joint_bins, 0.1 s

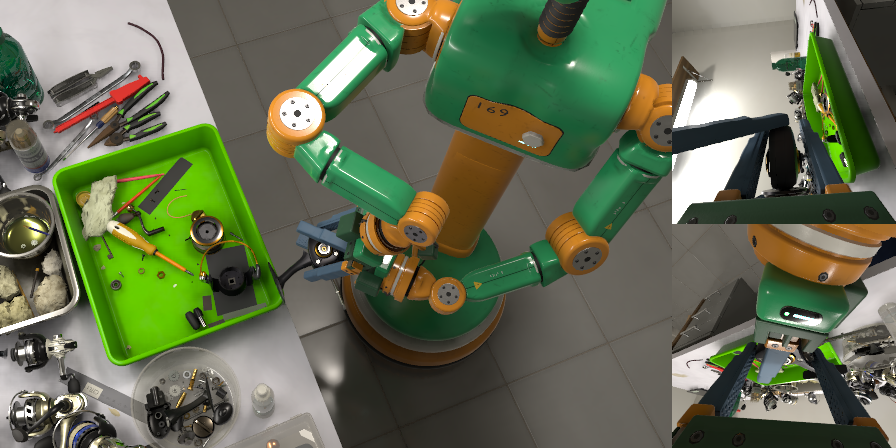R joints 87 25 -97 109 -105 116 -17, 345 -185 150, 10 -55 -83, 98 17 0, 69. L joints 32 -1 -59 61 -54 41 166, 328 -214 143, -1 -100 -1, 0 1 -100, 39. Torso joints 781. Camera 765 -56 1261, -39 -10 -92, -39 92 6

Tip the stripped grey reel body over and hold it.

128 128 128 128 128 128 128 189 128 128 128 128 128 128 128 1 128
